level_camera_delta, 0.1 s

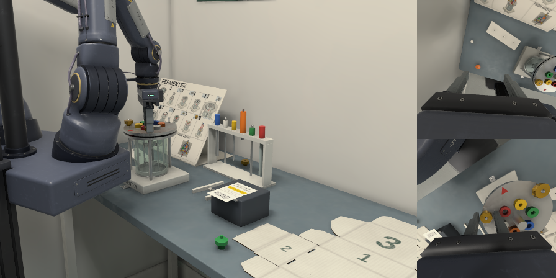R -180 329 1289, 0 100 -1, -29 1 96, 33. L -399 218 1569, 0 100 0, 80 0 -60, 82. Base. Camera 1290, 0 27 96, 100 0 0

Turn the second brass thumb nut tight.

R501501500500445501467 L500500500 B500500500
